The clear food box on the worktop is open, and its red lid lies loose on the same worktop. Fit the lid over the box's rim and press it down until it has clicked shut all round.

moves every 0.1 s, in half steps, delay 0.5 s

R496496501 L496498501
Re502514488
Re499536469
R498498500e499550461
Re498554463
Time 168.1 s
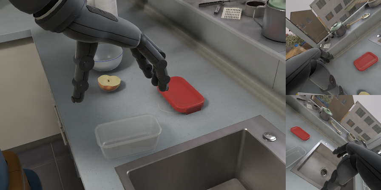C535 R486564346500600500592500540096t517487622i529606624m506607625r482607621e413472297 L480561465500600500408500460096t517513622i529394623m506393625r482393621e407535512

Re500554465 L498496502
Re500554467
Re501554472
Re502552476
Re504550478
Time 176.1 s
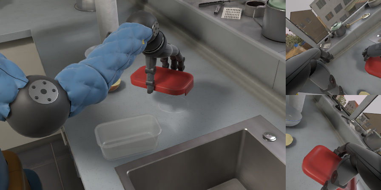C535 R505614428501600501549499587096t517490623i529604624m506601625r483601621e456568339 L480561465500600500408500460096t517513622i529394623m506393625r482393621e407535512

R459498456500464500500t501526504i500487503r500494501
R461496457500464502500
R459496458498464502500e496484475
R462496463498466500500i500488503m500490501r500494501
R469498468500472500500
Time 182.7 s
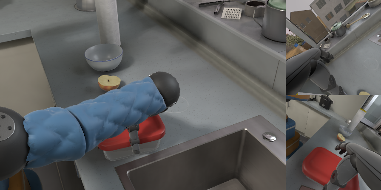C535 R484628392482598502473493596096t517473615i531622614m506620615r481616614e448566318 L480561465500600500408500460096t517513622i529394623m506393625r482393621e407535512

R498434500
R496420499
R496416501
R496422501
R498436502
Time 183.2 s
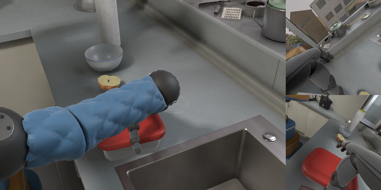C535 R484626393482598502473493596096t517464607i532630607m506631607r480631604e449565318 L480561465500600500408500460096t517513622i529394623m506393625r482393621e407534512

R498456502
R498478500
R498492500
hold
hold
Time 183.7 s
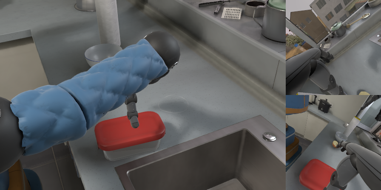C535 R484608392483598502473493596096t517464607i532630607m506631607r479631604e451557313 L480561465500600500408500460096t517513622i529394623m506393625r482393621e407535512

hold
hold
hold
hold
hold
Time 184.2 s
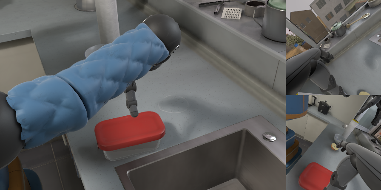C535 R484600392482598502473493596096t517464607i532630607m506631607r479631604e451555313 L480561465500600500408500460096t517513622i529394623m506393625r482393621e407535512

hold
hold
hold
hold
hold
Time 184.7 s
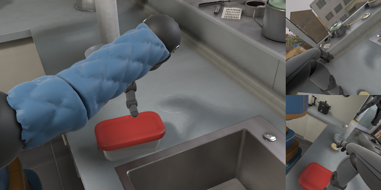C535 R484601392482598502473493596096t517464607i532630607m506631607r479631604e451555313 L480561465500600500408500460096t517513622i529394623m506393625r482393621e407535512

done
